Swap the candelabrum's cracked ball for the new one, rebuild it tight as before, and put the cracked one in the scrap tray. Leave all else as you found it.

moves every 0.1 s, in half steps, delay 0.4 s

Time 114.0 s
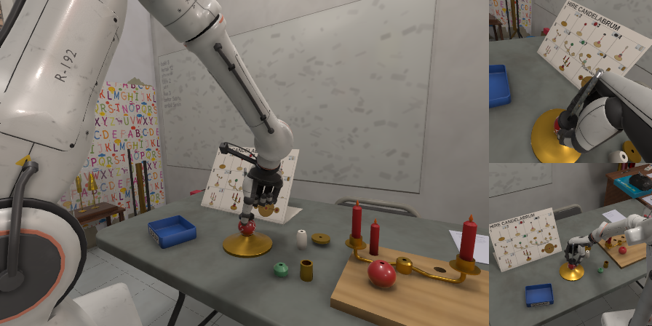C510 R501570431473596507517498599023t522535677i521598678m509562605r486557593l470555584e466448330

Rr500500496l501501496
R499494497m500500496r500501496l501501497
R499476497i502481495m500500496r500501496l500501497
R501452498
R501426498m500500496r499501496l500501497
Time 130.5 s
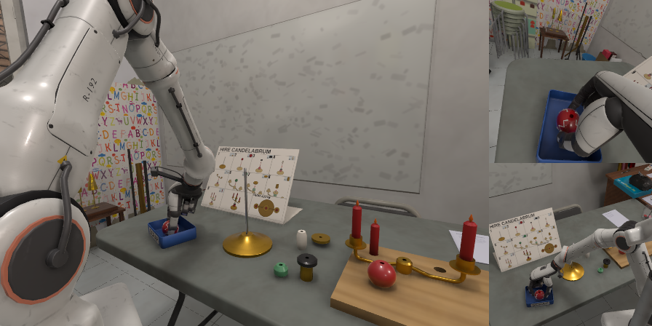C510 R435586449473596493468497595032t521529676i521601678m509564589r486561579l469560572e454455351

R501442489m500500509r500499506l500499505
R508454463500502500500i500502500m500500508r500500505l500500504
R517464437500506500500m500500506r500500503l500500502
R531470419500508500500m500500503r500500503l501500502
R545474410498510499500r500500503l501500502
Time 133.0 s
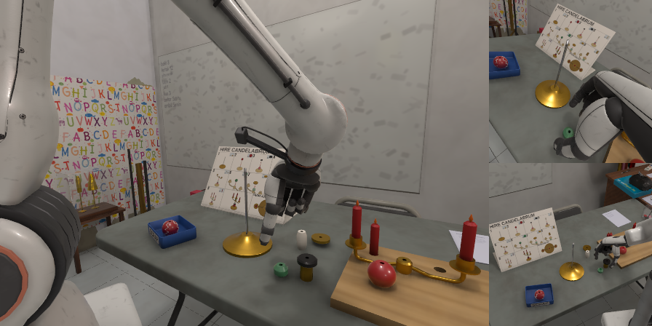C510 R520560384473596510524497597051t521516676i522616678m509562605r486557594l469556584e460442310

R604508473499514497500
R606510479499512497500
R605516485499512497500
R597522492499510497500
R571526499499508497500
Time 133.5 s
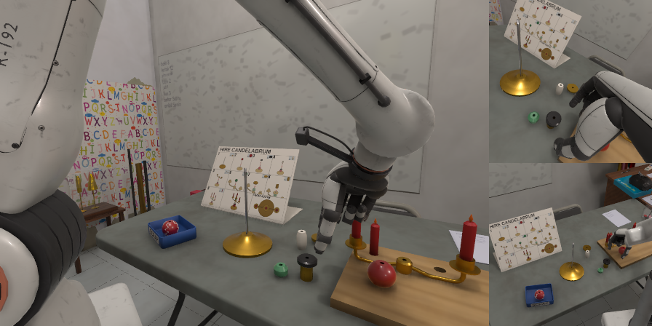C510 R549561376475596513537497593051t521516676i522616678m509562605r486557594l469556584e476447312

R542524502
R519514503
hold
hold
R498498499
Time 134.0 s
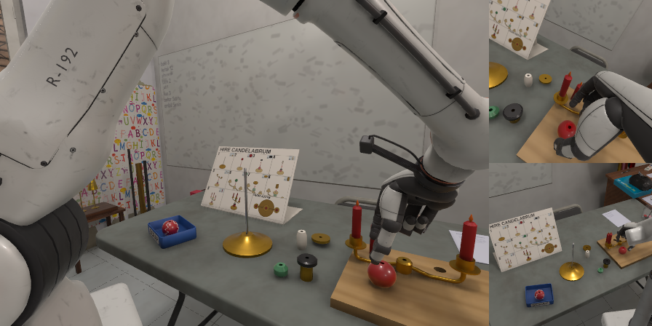C510 R572567373475596515545498589051t521516676i522616678m509562605r486557594l469556584e492456314

hold
hold
hold
R497498501
hold
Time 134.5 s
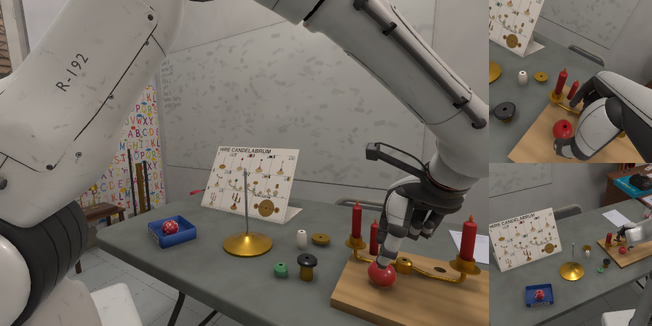C510 R574568374476596515545497589051t521516676i522616678m509562605r486557594l469556584e493456314

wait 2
R499510497t500506500i500495500
R499522497
R500532496i500495500
R500538496t500504500i500495500
R499540497t500504500i500495500
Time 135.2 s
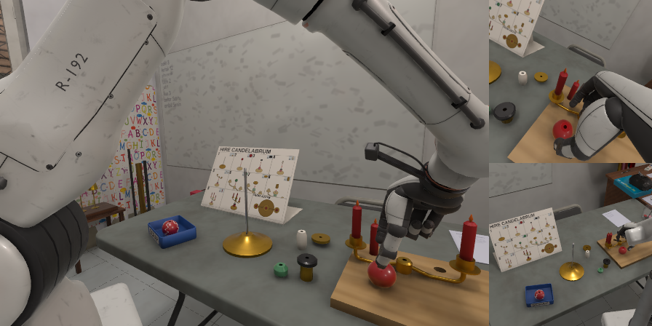C510 R574570374476596515545497589047t522519676i522613678m509562605r486557594l469556584e493456314

R499536497i500495500
R499528497t500504500i500495500
R498518499t500504500i500495500
R498506499t500504500i500495500
Rt500504500i500495500
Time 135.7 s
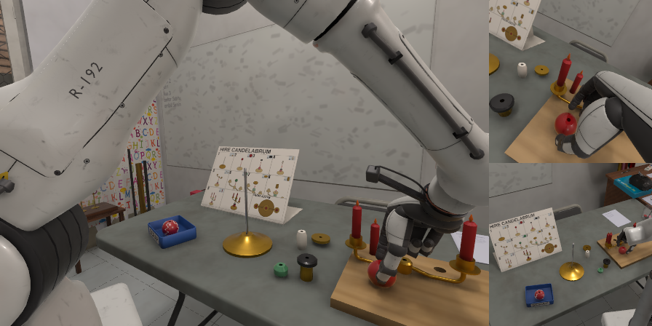C510 R575579373476596515545498589038t522525676i522606678m509562605r486557594l469556584e498460315

Rt500504500i500495500
Ri500496499r500500499l501500500
Rt501510499i501489498m500500496r500501496l501500497
Rt501517497i502483496r500500496l501501496
Rt501518497i502482496m500500495r500500496
Rt501520496i502481496m500500495r500500496l501501496
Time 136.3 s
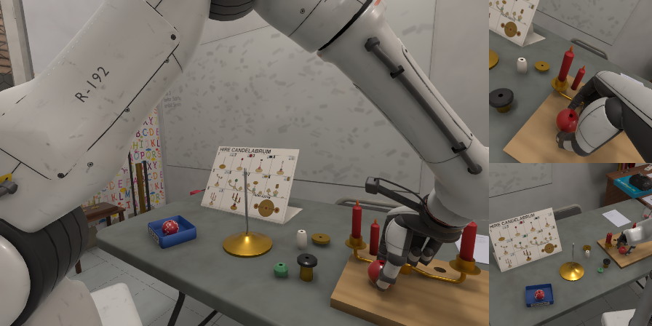C510 R574582373476596515545497589031t521529677i522601678m509562605r486557594l469556584e499461315

Rr500500496
Rm500500496r500501496l501501497
R498494499t501519496m500500496r500501496l500501497
R497474501
R497448501m500500496r499501496l500501497
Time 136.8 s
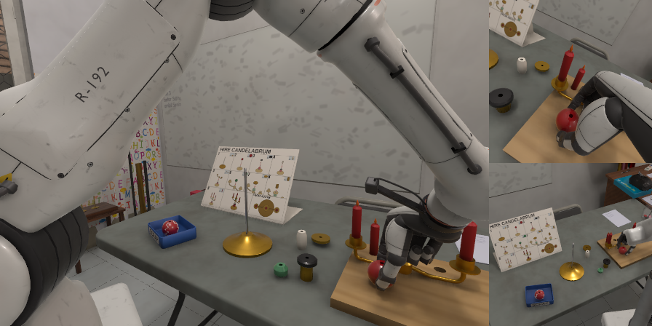C510 R574582373476596515545497589029t522531677i522599678m509562598r486557587l470557578e499461315

R492420507500498500500m500500496l500501497
R483402511500494500500
R473398522500492500500m500502498r500502498l500501498
R462398530500492500500
R452406536499492502500
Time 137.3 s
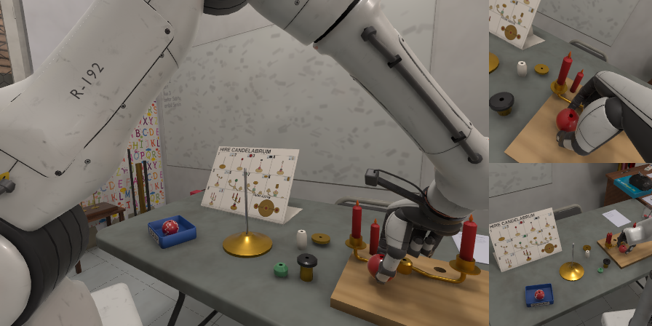C510 R574572374477596515545497589029t522531676i522600678m509562591r486559582l469559574e494457314

R446412542499492502500
R441422548499490502500
R434428553501490503500
R428434555501490503500
R426440556501488503500
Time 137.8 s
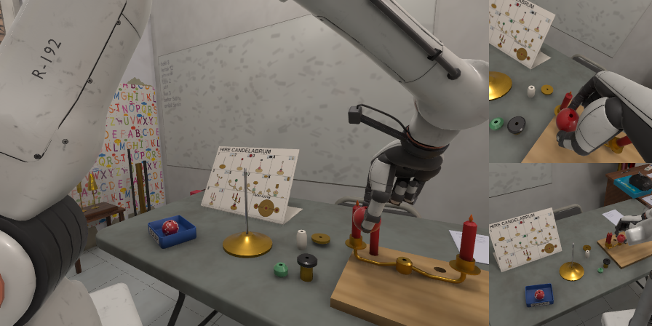C510 R563546382477596513539497592030t522531676i522600678m509564589r486560580l469560572e479448314

R424446559500488500500
R420450562502490501500
R420458562501490503500
R419462564501490503500
R419468564502492501500
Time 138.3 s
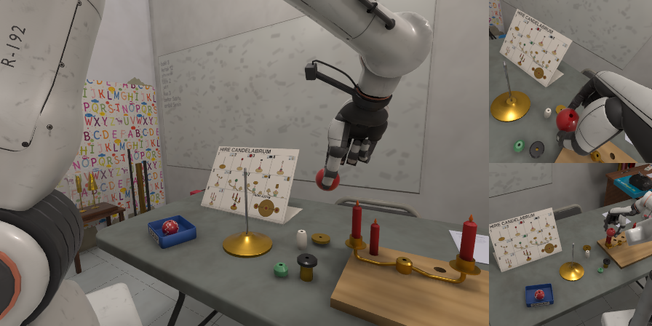C510 R546530396475596511530497595030t522531676i522600678m509564589r486560580l469560572e465444314

R417474565502492501500
R417482565502492501500
R417490565502494501500
R418502561502494501500
R432514552
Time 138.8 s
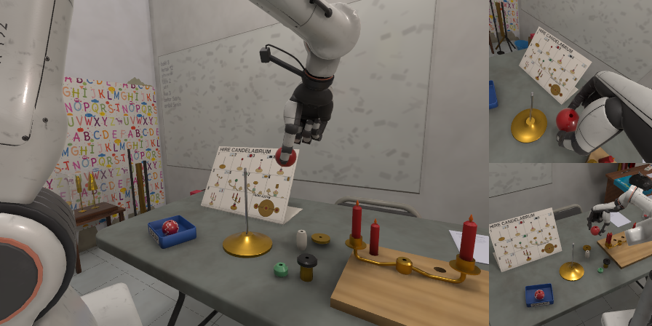C510 R524520414474596508522498598030t522531676i522600678m509564589r486560580l469560572e457442314

R456526533504498502500
R480530512t500519496m500500499r499501499
R496520500
R501504498
hold
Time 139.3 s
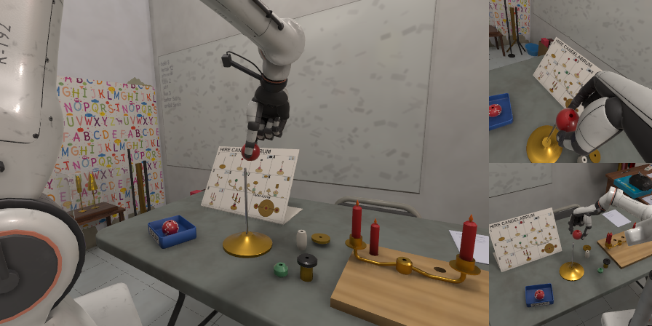C510 R503521430473596506516498599030t522531676i522600678m509564589r486560580l469560572e454442316

hold
hold
hold
hold
R500498496
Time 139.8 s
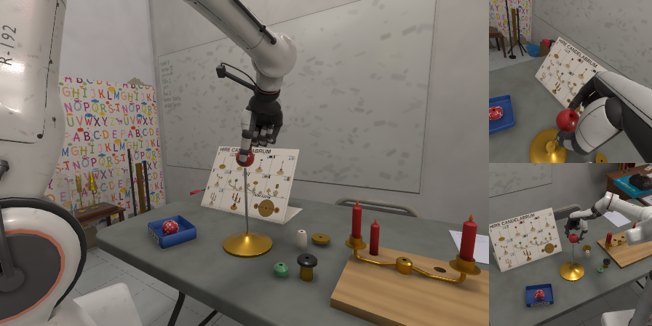C510 R501525431473596507516497599030t521531676i522600678m509564589r485561579l469560572e454442316

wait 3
R501500498
R501504498
R501506498
R499506497
R499508497
R499512497
R499498497
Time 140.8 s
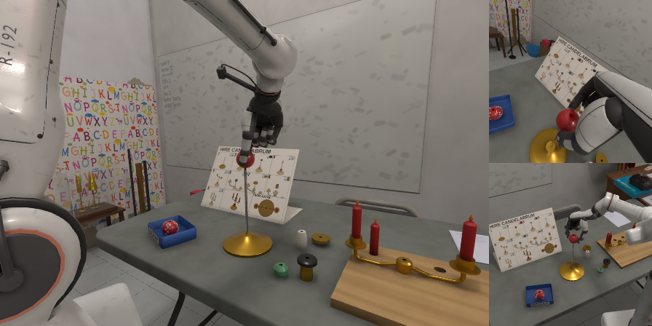C510 R502526431473596507516497599030t521531676i522600678m509564589r485561579l469560572e455442316

hold
hold
hold
hold
hold
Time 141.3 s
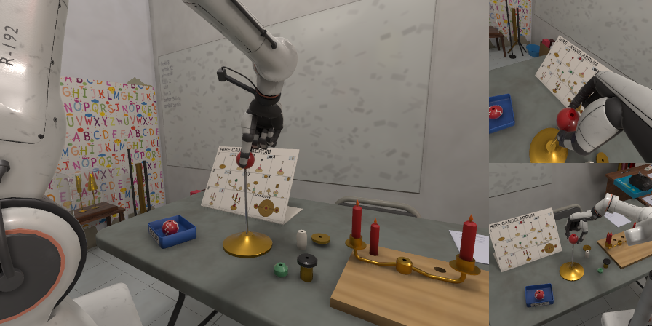C510 R502526431473596507516497599028t521532676i522599678m509564589r485561579l469560572e455442316

hold
R498498499
R496498498
R497498496
R501498494
R504498493
hold
R503496499
R504496502
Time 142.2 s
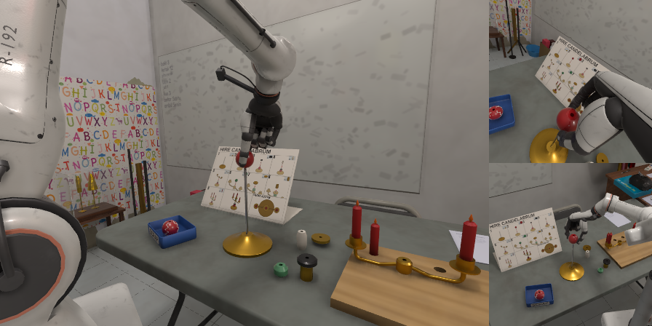C510 R501526431473596507516497599028t521532676i522599678m509564589r485561579l469560572e454442316

R502498501
R499498502
R497498501
R496498498
R496498495
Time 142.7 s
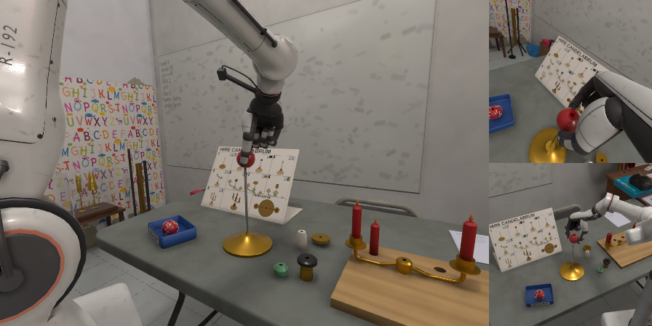C510 R502526431473596507516497599028t521532676i522599678m509564589r485561579l469560572e455442317

R496498495
R500502496
R502504496
R502506496
R501508498
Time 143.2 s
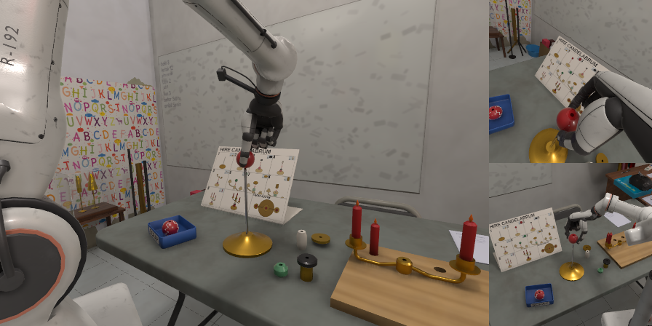C510 R501527431473596507516497599028t521532676i522599678m509564589r485561579l469560572e455442316

R501508498
R499504497
R499504497
R501504498
R501502498
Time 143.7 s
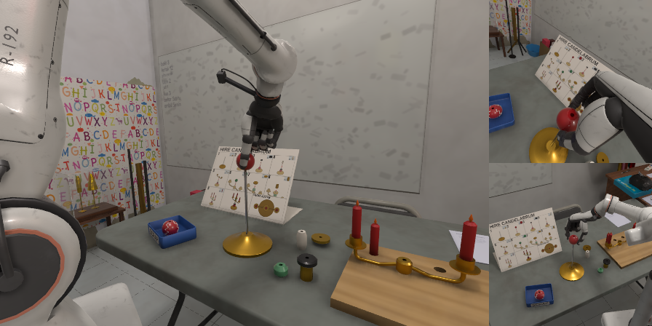C510 R502529431473596507516497599028t521532676i522599678m509564589r485561579l469560572e455443317

hold
hold
R501518498
R499538497
R499558497
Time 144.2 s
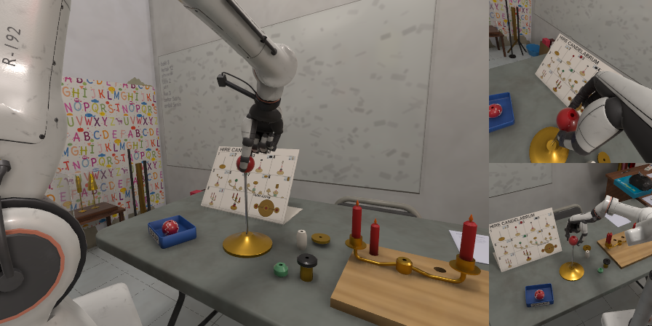C510 R502530431473596507516497599028t521532676i522598678m509564589r485561579l469560572e455443317

R501568498
R501576498
R499574497
R499576497501500498500
R499576497
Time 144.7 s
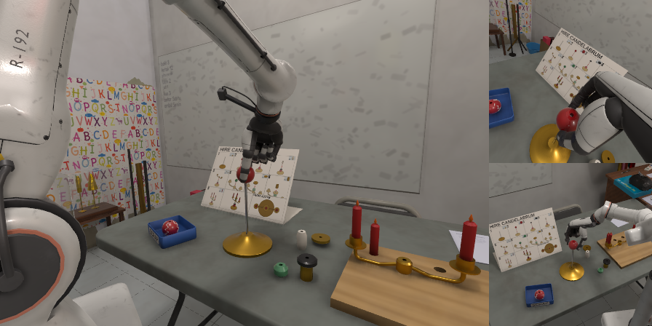C510 R502544431473596507516498599029t521531676i522598678m509564589r485561579l469560572e458444320

R499574497
R499574497
R499568497
R499556497
R499538497
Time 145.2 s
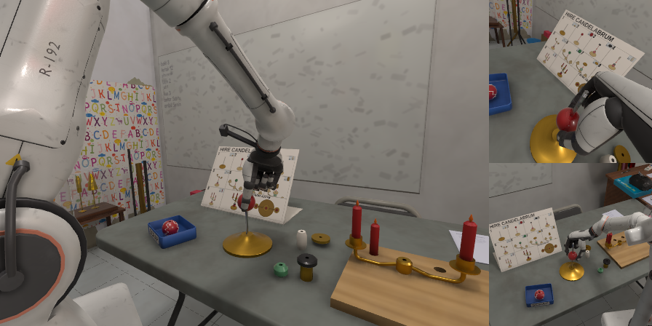C510 R502564431473596507516498599028t521532676i522598678m509564589r485561579l469560572e464447328

R499522497
hold
hold
hold
R499498497
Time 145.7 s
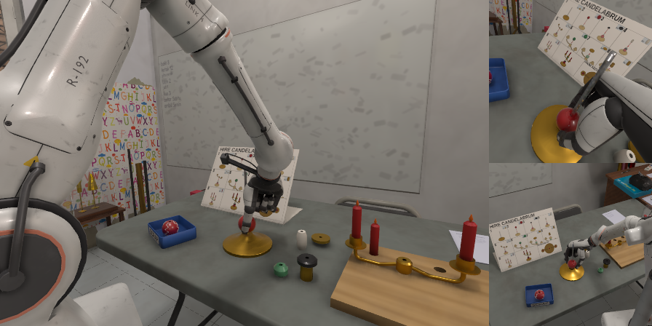C510 R502578431473596507516498599028t521532676i522598678m509564589r485561579l469560572e469450334

Rt501514498i501487497
R501498498500496500500t500505499i500495499
Rt500499500i500501500
Rt500499500i501501500
R498496499t500498500i501502500
R498496499502502501500t500498500i500502500
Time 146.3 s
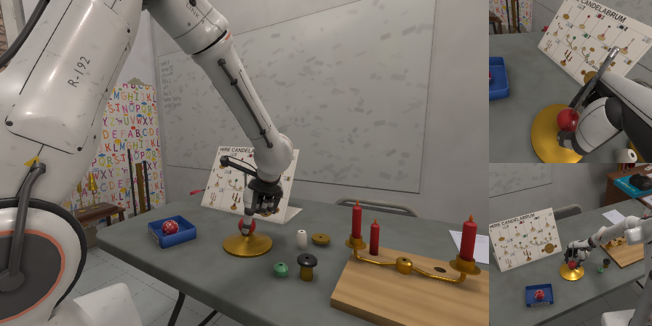C510 R502578431474596507516497599029t521531676i521598678m509564589r485561579l469560572e470450334

R499492497t500495500i500507500m500499503r500499502l500499502
R500474496500502500500t500490500i499511500m500499508
R499456497t501492500m500499508r500497509l501497507
R504448497t501496500i500505500m500500509r500498506l502496506
R514452494m500499508l501498507
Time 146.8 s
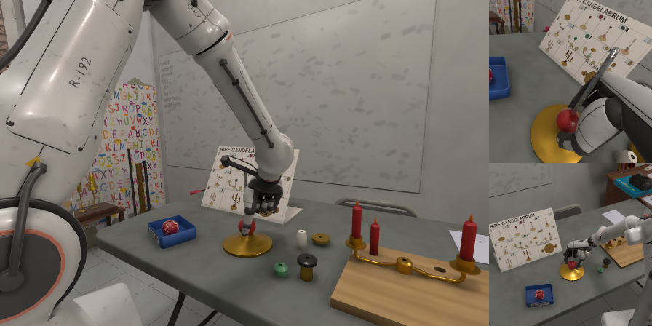C510 R502578431473596507515497599035t521527676i522603678m509564589r485560580l469560572e470450334

R541468481m500499507r500500503l501499505
R565484466499502502500l500501504
R576488445499504502500m500500502r500500503l501500503
R577484430500504500500r500500503
R569482419500504500500r500500503
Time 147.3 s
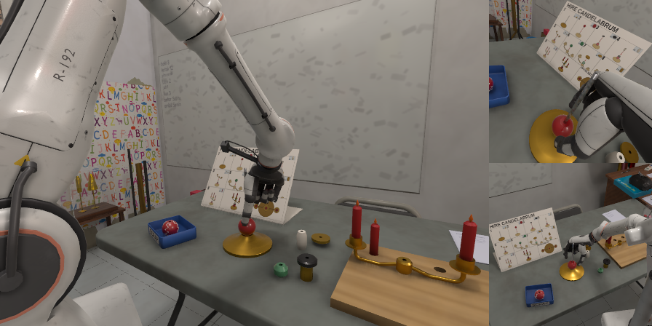C510 R506566430474596507516497599046t522520677i522612678m509562603r486558588l469556581e467448329

R561484414500504500500
R554486409498504499500r500499502
R552492405497504501500
R546504407497504501500r500500501
R537516416
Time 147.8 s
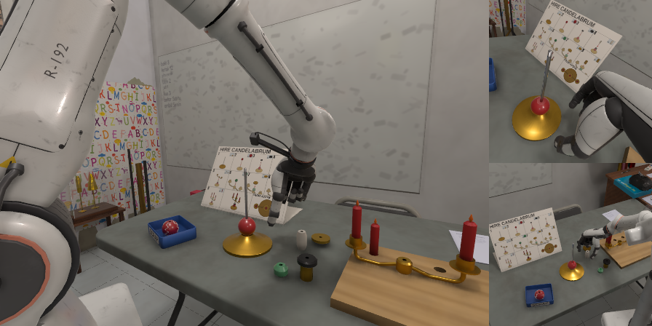C510 R526563411474596509520496598046t522520677i522612678m509562605r486558593l470555584e471447322

R523526440
R509532469497500501500
R501522489
hold
R498498499
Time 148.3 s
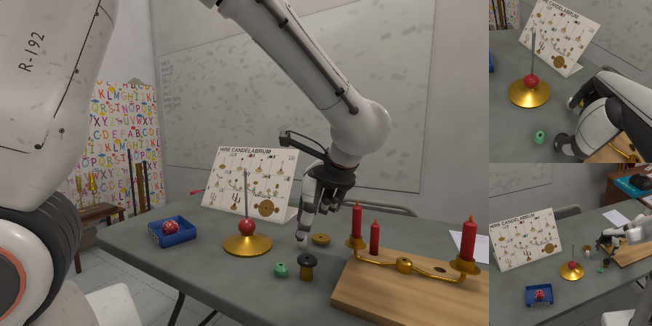C510 R537564389474596510523496597046t522520677i522612678m509562605r486557594l470555584e474447316

hold
hold
hold
hold
R497498501
